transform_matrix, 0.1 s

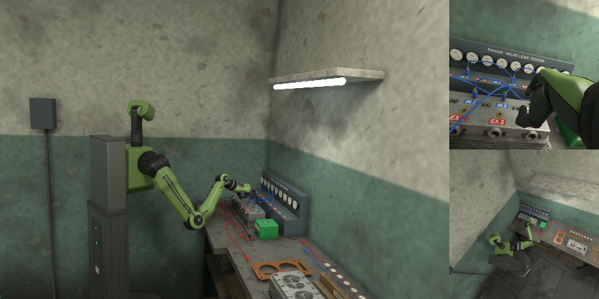R 606 -320 947, 51 8 -86, 66 -68 33, 14, tips 17 26 106, 17 68 107, 6 43 74, -10 40 66. Base. Camera -682 -1426 1513, 69 71 -16, 72 -69 5
matrix: 0.556 0.656 0.509 0.606 0.730 -0.679 0.078 -0.320 0.397 0.328 -0.857 0.947; gripper: 0.014; thumb: 0.017 0.026 0.106; index: 0.017 0.068 0.107; middle: 0.006 0.043 0.074; ring: -0.010 0.040 0.066
base: 0.000 0.000 0.000

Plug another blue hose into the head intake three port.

matrix: 0.454 0.793 0.405 0.588 0.875 -0.483 -0.037 -0.305 0.166 0.371 -0.913 0.940; middle: 0.006 0.043 0.075
